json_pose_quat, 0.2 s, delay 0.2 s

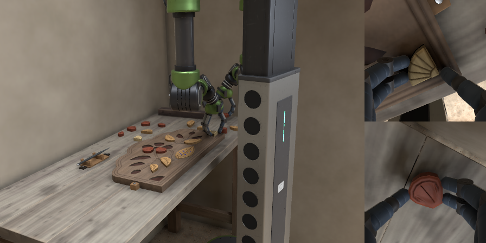R 359 -444 22, 0 -1 -100, -73 -68 0, 39, tips 0 -28 145, 12 28 146, -12 28 146. L 210 -130 32, 1 0 -100, -38 -92 -1, 39, tips 0 28 144, 12 -28 146, -12 -28 146. Base. Camera -679 1157 560, 61 -73 -29, -77 -63 -3
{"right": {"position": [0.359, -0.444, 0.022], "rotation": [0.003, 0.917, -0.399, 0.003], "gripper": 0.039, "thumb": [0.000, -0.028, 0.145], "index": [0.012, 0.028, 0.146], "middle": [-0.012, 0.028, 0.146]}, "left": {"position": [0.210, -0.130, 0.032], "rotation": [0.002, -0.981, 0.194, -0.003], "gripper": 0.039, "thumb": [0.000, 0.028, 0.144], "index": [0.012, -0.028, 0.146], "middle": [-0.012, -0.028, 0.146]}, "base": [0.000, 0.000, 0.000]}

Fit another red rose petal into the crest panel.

{"right": {"position": [0.373, -0.401, 0.064], "rotation": [0.003, 0.925, -0.380, 0.002], "gripper": 0.024, "thumb": [0.000, -0.020, 0.143], "index": [0.012, 0.022, 0.145], "middle": [-0.012, 0.022, 0.145]}, "left": {"position": [0.216, -0.117, 0.076], "rotation": [0.003, -0.972, 0.237, -0.001], "gripper": 0.073, "thumb": [0.000, 0.045, 0.145], "index": [0.012, -0.044, 0.147], "middle": [-0.012, -0.043, 0.147]}}
